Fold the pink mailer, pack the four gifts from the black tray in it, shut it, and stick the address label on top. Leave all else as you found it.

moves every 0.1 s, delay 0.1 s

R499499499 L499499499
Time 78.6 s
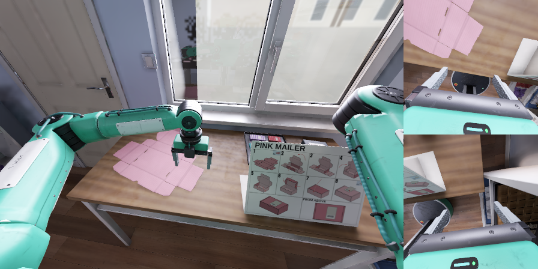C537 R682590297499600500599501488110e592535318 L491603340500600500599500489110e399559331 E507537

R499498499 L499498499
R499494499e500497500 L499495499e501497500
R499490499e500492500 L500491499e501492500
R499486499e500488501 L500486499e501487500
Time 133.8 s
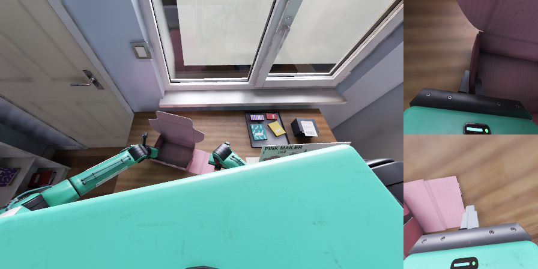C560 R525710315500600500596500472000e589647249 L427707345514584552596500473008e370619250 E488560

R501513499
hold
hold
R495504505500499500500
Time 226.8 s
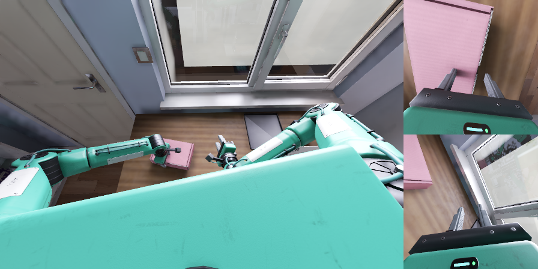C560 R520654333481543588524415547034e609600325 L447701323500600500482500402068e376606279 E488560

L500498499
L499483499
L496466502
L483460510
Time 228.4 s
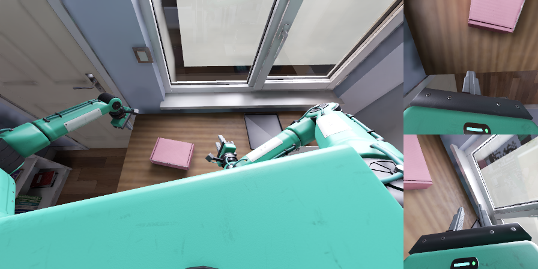C560 R520654333481543588524415547034e609600325 L395672361500600500482500402000e363585279 E488560

hold
hold
hold
hold
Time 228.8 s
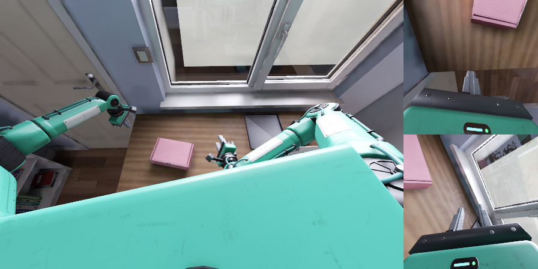C560 R520654333481543588524415547034e609600325 L393672363500600500481500402000e363584281 E488560

hold
L500499499
L499499499
hold
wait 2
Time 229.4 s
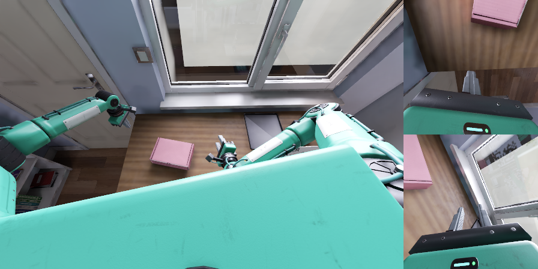C560 R520654333481543588524415547034e609600325 L392672363499600500482500402000e363584281 E488560

L501499499 B498497501
B492488506
B484476512
B476465518
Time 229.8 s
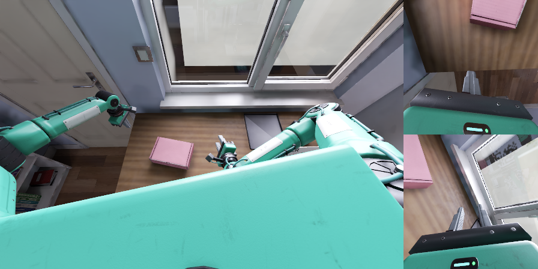C560 R521654333481543588524415547034e610600324 L393673363500600500482500402000e364584281 E488560

B471457522
B469452524
B469452524
B471456523
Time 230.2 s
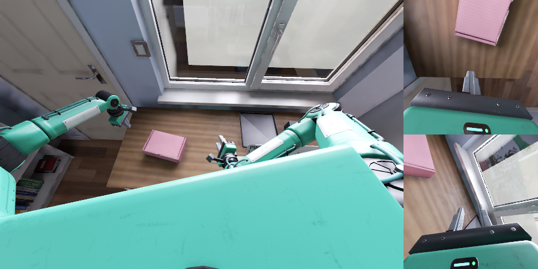C560 R521654333481543588524415547034e607600325 L392671363499600500481500402000e360584284 E488560

B475462520
B481473514
B489485507
hold
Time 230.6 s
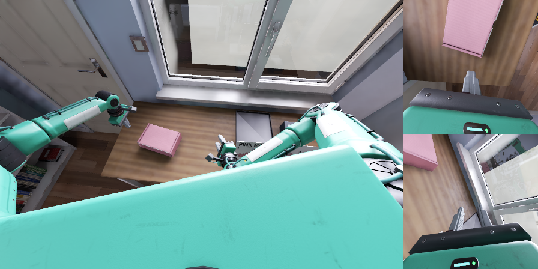C560 R520654334481543588524415547034e606600326 L392671364499600500482500402000e361584282 E488560

hold
hold
hold
hold
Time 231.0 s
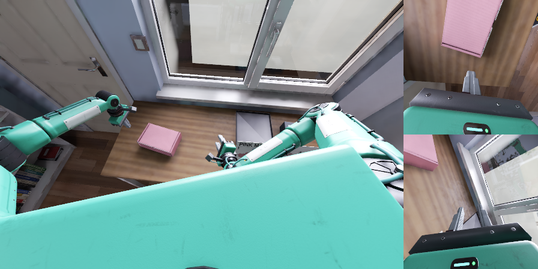C560 R521654333481543588524415547034e610600324 L393672363500600500482500402000e364584280 E488560

hold
hold
hold
hold
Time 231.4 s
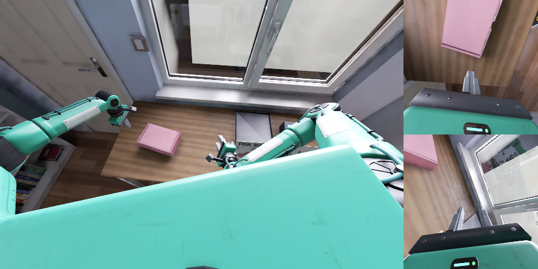C560 R520654333481543588524415547034e609600325 L392672363499600500482500402000e363584281 E488560

hold
R501501498 L501501498
R501508498e500508500 L501507498e502510502
R500516499e500516501 L500515499e502518502
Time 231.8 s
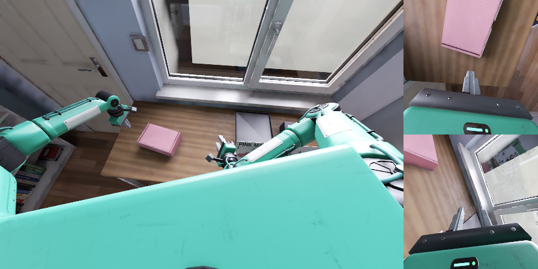C560 R521654333481543588524415547034e609600325 L392672363499600500482500402000e363584281 E488560

R500519500e500520501 L500518500e501521502
R500515500e500516501 L500514500e501517502
R501507499 L501507499
hold
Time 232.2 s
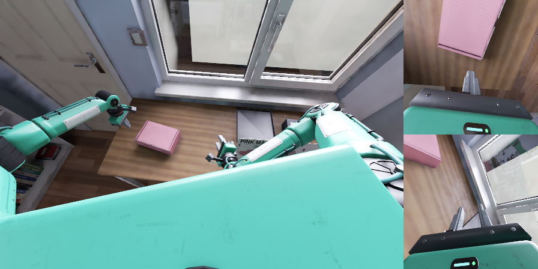C560 R520654333481543588524415547034e609599324 L392672363500600500482500402000e363584280 E488560

hold
hold
hold
R498487512500497498500
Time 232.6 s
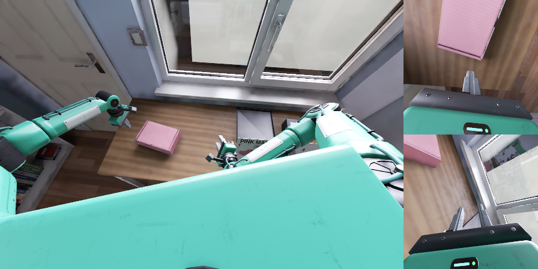C560 R521654333481543588524415547034e609600325 L392672363499600500482500402000e363584281 E488560

R497472525500493495500
R497461533499486489500e519448515
R498457534499478483500e526433512
R505458531499475481500e534429500
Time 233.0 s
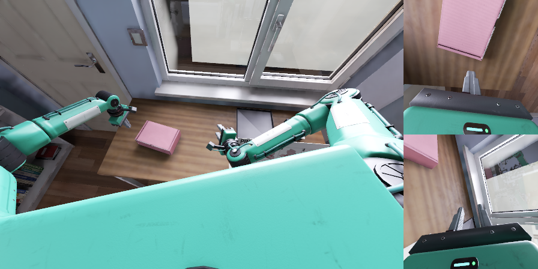C560 R519642344473547584506413550034e614588328 L392672363499600500481500402000e363584281 E488560

R516465525498477483500e541433485
R535476517498487490500e551454464
R552486512498496496500e557477443
R562495507498500499500e553486433
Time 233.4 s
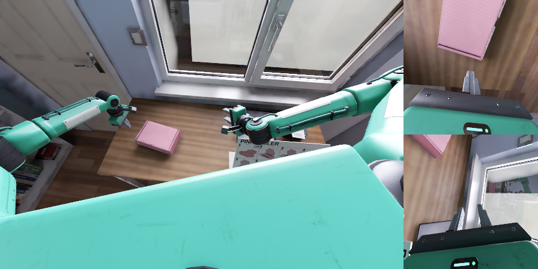C560 R529629354462555574475417549034e632561322 L393672363500600500482500402000e364584280 E488560

R563499503498501500500e545487431
R562502502498501500500e537491429
R562502503498501499500
R563502503498501499500
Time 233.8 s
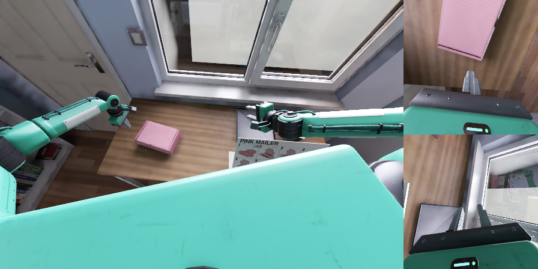C560 R556629357464558573475418552034e652556291 L392671363499600500482500402000e363584281 E488560

R563501503498501499500
R562502502498501499500
R562502502498501499500
R563501503498502499500
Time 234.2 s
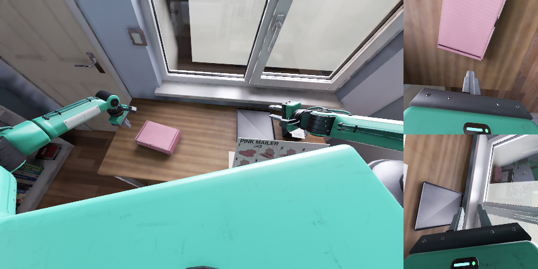C560 R584630359465561572474421555034e660552265 L392671363499600500482500402000e363584281 E488560

R562501503
R555501502499501499500
R550501502499501499500
R548501502498501499500
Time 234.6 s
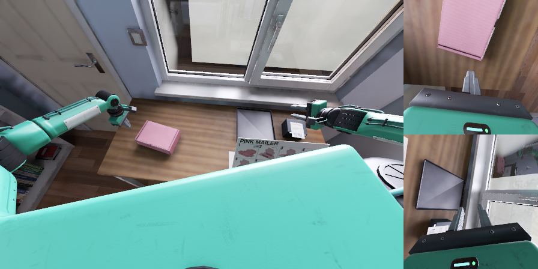C560 R609631361467563571474422557034e660543254 L392672364499600500482500402000e363584281 E488560

R548500502
R548501501499501499500
R553501501498501499500e495480516
R559502501498501499500e495483519
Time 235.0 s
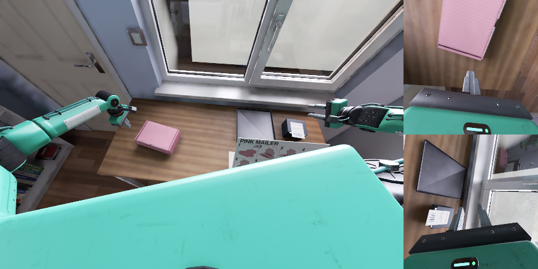C560 R631631363469565570474424559034e659532258 L392672363499600500481500402000e363584281 E488560

R560506500498501499500
R559512499498502499500
R549525494503500501500
R536539489509498504500
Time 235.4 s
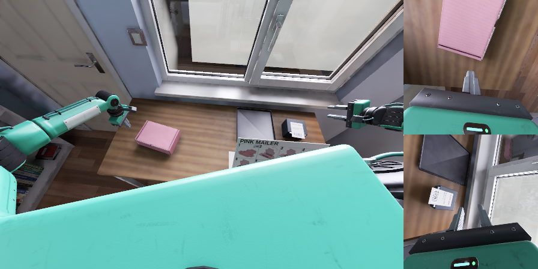C560 R657636363470567568474425561034e657528265 L392672363499600500482500402000e363584281 E488560

R516549487514496506500
R500553485516496506500
R489554484516496507500
R485553483515496507500
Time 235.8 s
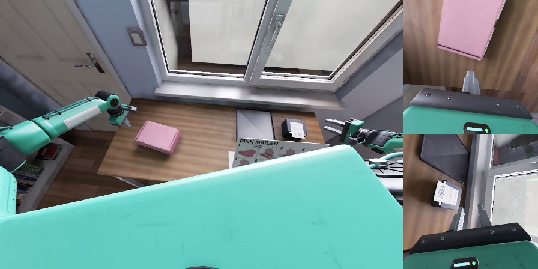C560 R662658358460548578479412544034e658548272 L392671364499600500481500402000e362584281 E488560

R486547484513496505500
R489538486511497504500
R493523491507498503500
hold
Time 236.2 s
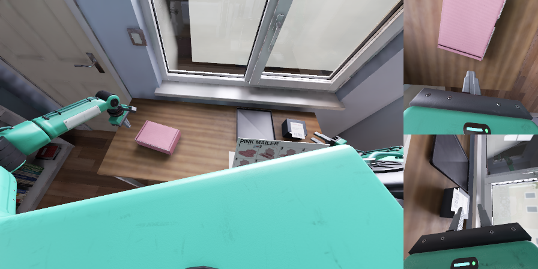C560 R657677351452530582485405526034e653573282 L392672363499600500482500402000e363584281 E488560

R498499499
hold
hold
hold
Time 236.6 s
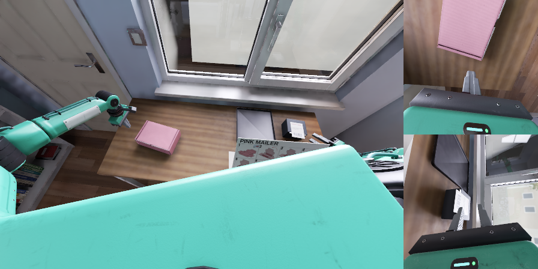C560 R657677351452529583485404525034e652577282 L392672363499600500482500402000e363584281 E488560

hold
R499498499
hold
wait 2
R499514499497501507500
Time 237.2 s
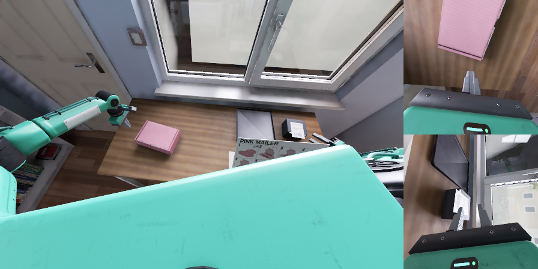C560 R657677352452529583485404525034e652577282 L392672363499600500481500402000e363584281 E488560

R498529501495503513500
R494534507495503514500
R491528513495502511500
R487518518497501506500
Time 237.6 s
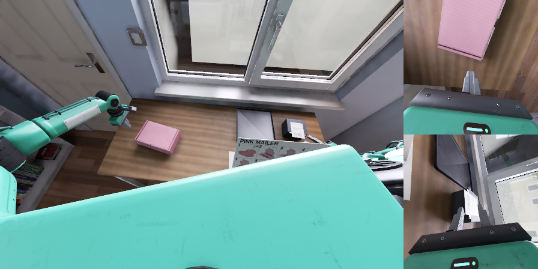C560 R656689354449527582502405532034e646590284 L392672363499600500482500402000e363584281 E488560

R486507520499501502500
R491501513
hold
hold
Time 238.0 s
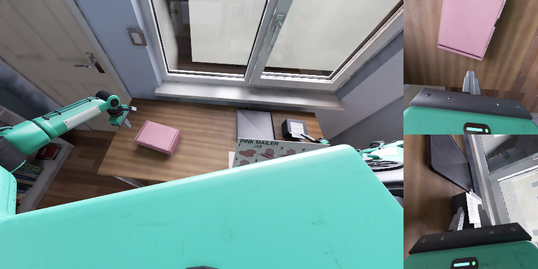C560 R652693360449526582506406534034e642598287 L392672363499600500482500402000e363584281 E488560

R499499499500500500466
hold
R499498499
hold
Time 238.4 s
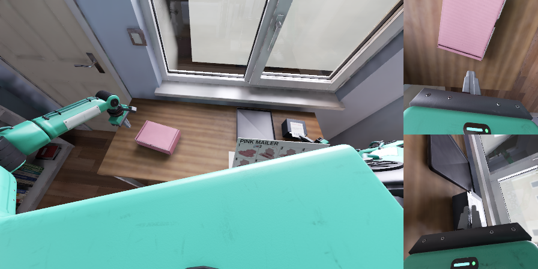C560 R652692360449526582506406534004e641598288 L392672363499600500482500402000e363584281 E488560

hold
hold
hold
hold
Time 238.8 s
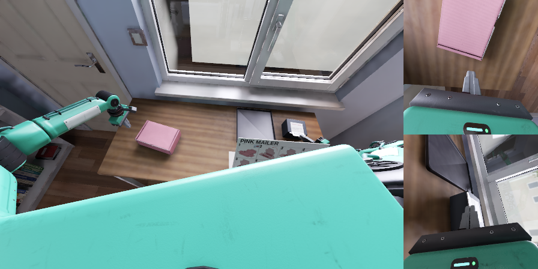C560 R652691361449524583506405532000e642598288 L392672364499600500482500402000e363584281 E488560

R500489498
R500471498
R502449498
R505437497
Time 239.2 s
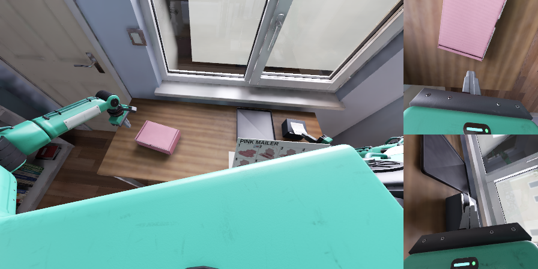C560 R652683360449526582506406534000e646589286 L392672363499600500481500402000e363584280 E488560

R512434500494501497500
R519437503489502494500
R526441505487502493500
R527442506485502492500
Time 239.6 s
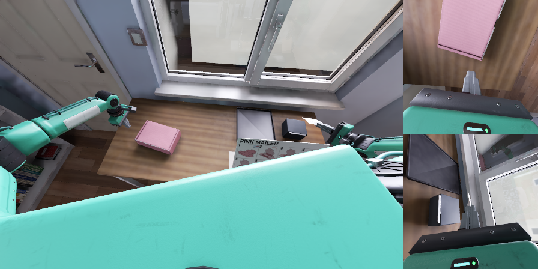C560 R658657362453538580501410543000e657560278 L392672363499600500482500402000e363584281 E488560

R516443505483503491500
R500444504483504491500e500450470
R472458503489503494500e498464478
R448474503496501497500
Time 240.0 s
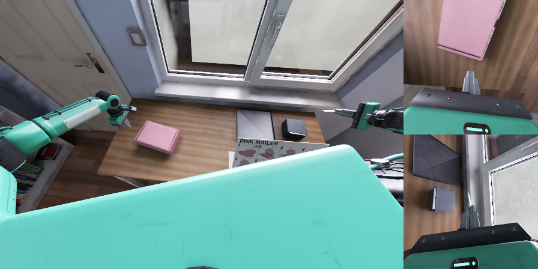C560 R662633365464561571493423563000e658537265 L392671363499600500481500402000e363584281 E488560

R435488501498500499500
R434495500
R433498499499501500500
R432497499499501500500
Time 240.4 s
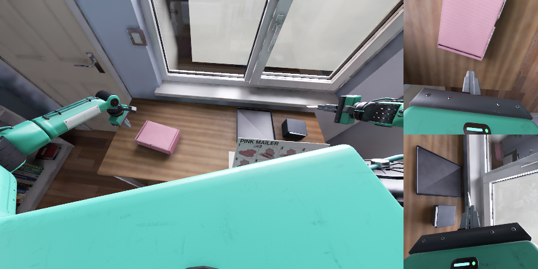C560 R635629366466564569493425566000e658529260 L392672363499600500482500402000e363584281 E488560

R433497498499500499500
R433497498499500499500
R432497499498501500500
R432497499
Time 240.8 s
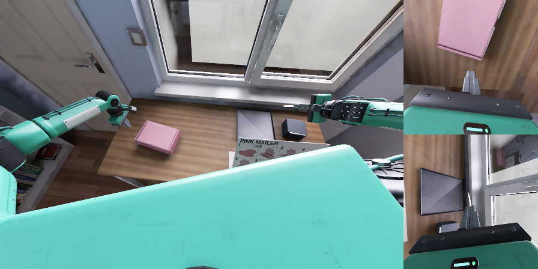C560 R606628366467565568493426567000e658533263 L392671364499600500482500402000e363584281 E488560

R433498498499500500500
R434498498499500499500
R434498498499501499500
R433497499499501499500
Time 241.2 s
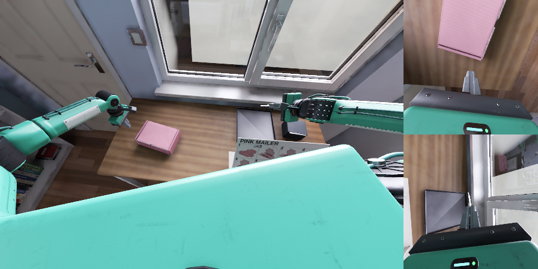C560 R577627365469567567493428569000e658545273 L392671363499600500482500402000e363584281 E488560

R432497499499500500500
R433497499498500500500e474562545
R433498499498501499500e466561549
R432498498499501499500e456560550
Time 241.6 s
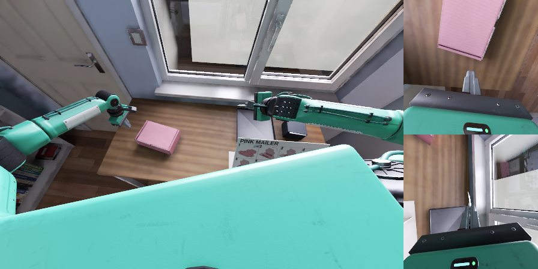C560 R548626365470569566493430571000e651570290 L392671363499600500482500402000e363584281 E488560

R433502497499501499500e448557547
R435507495e443552542
R436512492502501501500e441548533
R437517490505501502500e441547523
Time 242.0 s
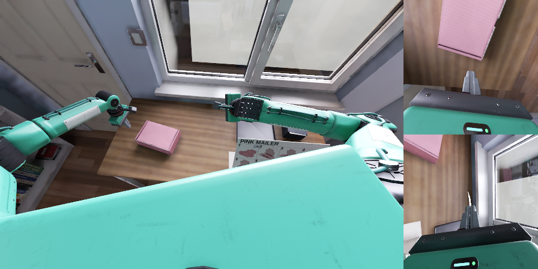C560 R520629363471570565493431572000e630595309 L392672363499600500481500402000e363584281 E488560

R439522487509500504500e445546509
R442527485513500505500e450545498
R447532483514500506500
R450535482513499506500
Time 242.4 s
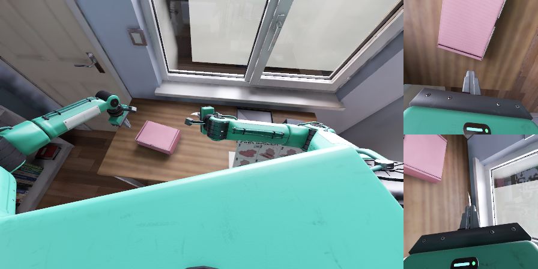C560 R494639358468558575498421561000e606615314 L393672363499600500482500402000e363584281 E488560

R452537481513499505500
R452538480514500505500e457532480
R452538480514500506500e456528480
R451537483513499506500e454524481
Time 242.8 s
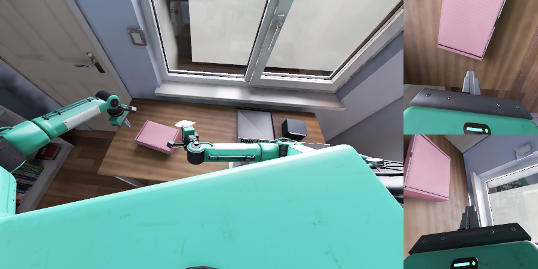C560 R472655350464540585506410544000e587631306 L392672363499600500482500402000e363584281 E488560

R448534491509499504500e448517486
R444529501506499503500e442510493
R442522512e438502499
R443517518501499500500e438496503
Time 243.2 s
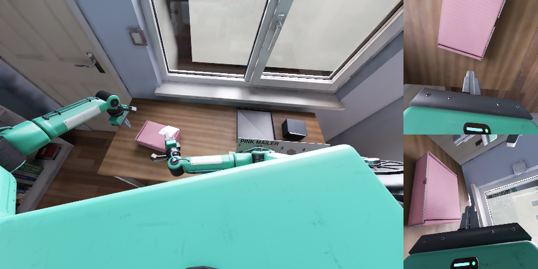C560 R448669348462526589511406532000e564639299 L393672363500600500482500402000e364584281 E488560

R450513519e444492503
R462511515e454491501
R481506509e474494501
R496502503
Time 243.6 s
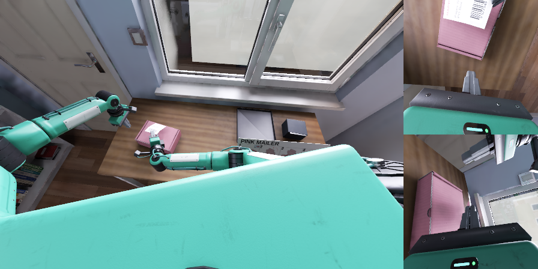C560 R428674354461525589511406532000e541637299 L393672363500600500482500402000e364584281 E488560

hold
hold
hold
hold
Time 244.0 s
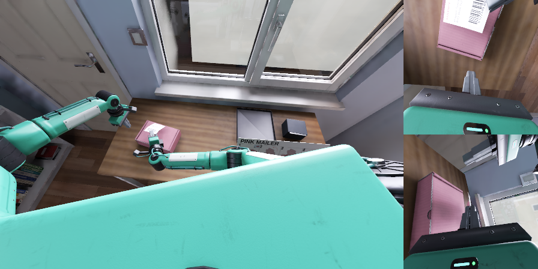C560 R427674355461526588511406532000e539636299 L393672363499600500481500402000e364584281 E488560

R502500500
hold
R502500500
hold
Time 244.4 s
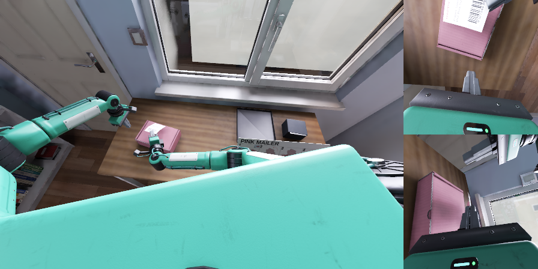C560 R428675355461526588511406532000e539636299 L393672363500600500482500402000e364584281 E488560

hold
hold
R502507496 L518502503500502500500
R502515494500501500500 L537505506500503500500
R502516495 L551508509500504500500
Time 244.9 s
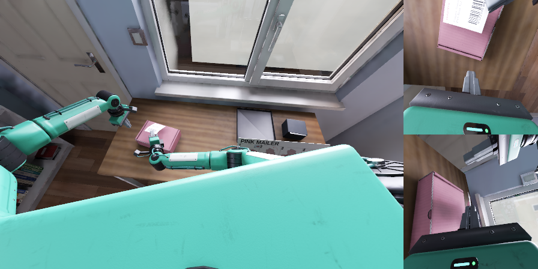C560 R428676355461526588510406533000e539636299 L395672364500600500481500402000e365585282 E488560

R502514498 L557509511500505500500
R501515496 L560510511500506500500e535511528
R499515494 L557513510500506500500e537510527
R498512492 L544523508500504500500
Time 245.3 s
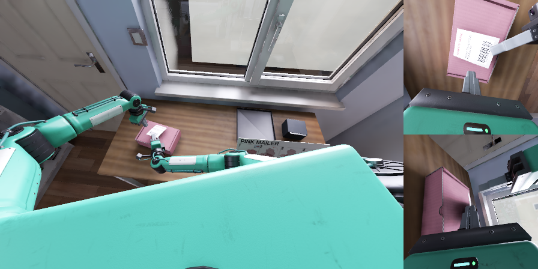C560 R428683353462526589511406532000e536637296 L418677369500600500473500404000e377590292 E488560

R499510492 L529533505500502500500
L514531501
R500500498 L505523499
L501515499501500500500
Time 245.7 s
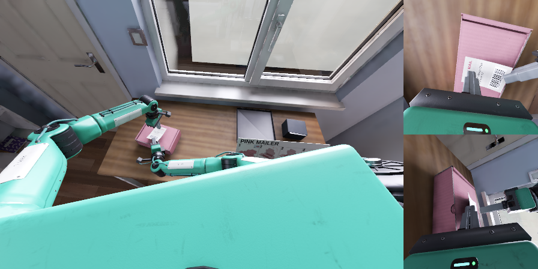C560 R427688351462526589511406532000e533638293 L432689372500600499469499405000e389597298 E488560

R501499499500500500514 L501510499
hold
hold
hold
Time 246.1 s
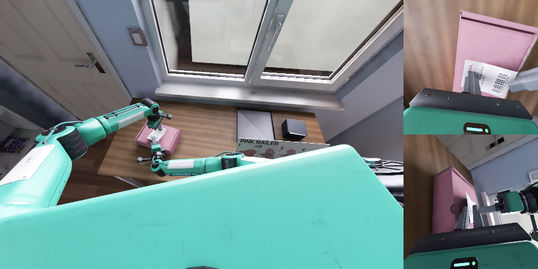C560 R427688351462526589511406532014e533638294 L432693372500600500469500405000e391599298 E488560

hold
L501505499
R501499498
R500498485
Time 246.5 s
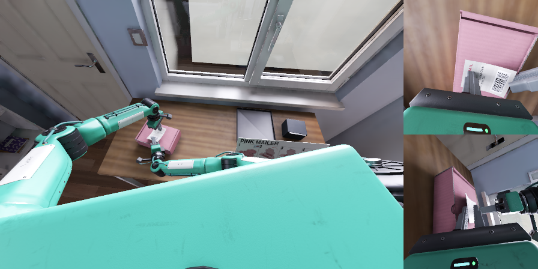C560 R427688351462526589511406532014e533638294 L432693372500600500469500405000e391599299 E488560

R501496471
R509491460e516510489
R520487458500500500540e527511490 L500503497500500500528
R533484462500500500540e539512492 L499491492
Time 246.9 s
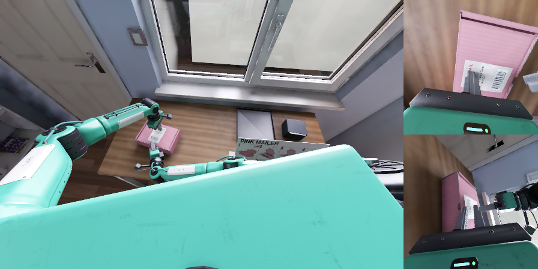C560 R428686340462526589510406533014e537640290 L432693373500600500469500405000e392599299 E488560

R542481468501500501540e547510495 L496480485
R547479471501500501525e549507495 L491482474
R547479471e548503494 L489493465
R546479471e545501494 L492507472
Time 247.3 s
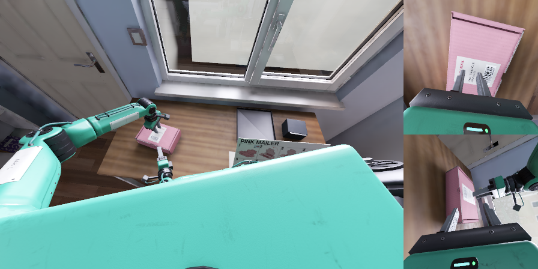C560 R445678325462527588511406533060e556645286 L430687366500600500469500405028e383596293 E488560

R544481474 L496516486
R536485480 L500517495
R527489486 L501512499
R515493492 L501505499
